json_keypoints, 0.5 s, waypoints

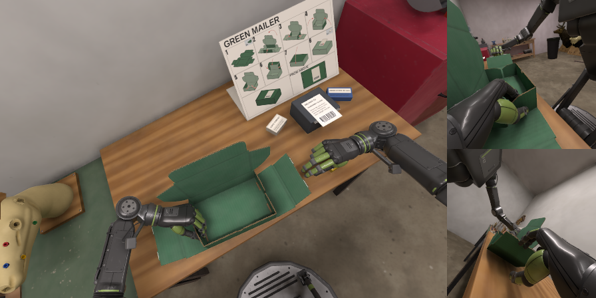R 413 -277 72, 7 80 -60, 4 60 80, 60, tips 15 9 125, 24 85 126, 6 84 126, -10 40 66, -21 39 60. L 411 113 30, -55 -19 -81, 6 96 -27, 0, tips 18 -43 124, 19 -56 125, 4 -52 125, -13 -47 121, -28 -50 110. Base. Camera 263 -31 729, 48 -6 -88, -42 -89 -17
{"right": {"points": [404.9, -372.8, 143.6, 412.0, -301.1, 39.6, 414.8, -253.2, 103.8], "thumb": [15.0, 9.3, 124.5], "index": [23.6, 84.5, 125.5], "middle": [6.0, 84.5, 125.6], "ring": [-9.8, 40.2, 66.0], "little": [-21.3, 39.0, 59.8]}, "left": {"points": [476.2, 135.8, 127.3, 411.1, 122.1, 26.8, 409.9, 102.9, 32.3], "thumb": [17.8, -42.9, 123.9], "index": [18.6, -55.8, 125.1], "middle": [4.4, -51.6, 125.2], "ring": [-12.8, -47.1, 120.8], "little": [-28.2, -49.6, 109.5]}, "base": [0.0, 0.0, 0.000]}

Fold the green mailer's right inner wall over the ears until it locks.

{"right": {"points": [408.8, -315.2, 137.4, 415.7, -237.9, 37.5, 418.5, -193.4, 104.4], "thumb": [15.1, 9.0, 124.5], "index": [23.6, 84.4, 125.6], "middle": [6.0, 85.0, 125.2], "ring": [-9.9, 40.0, 66.5], "little": [-20.6, 38.6, 59.1]}, "left": {"points": [479.6, 134.2, 116.7, 409.3, 121.8, 19.7, 408.3, 102.6, 24.9], "thumb": [18.5, -70.1, 110.1], "index": [19.4, -40.8, 118.6], "middle": [4.7, -42.6, 120.4], "ring": [-12.2, -44.5, 119.5], "little": [-27.9, -49.6, 109.5]}}
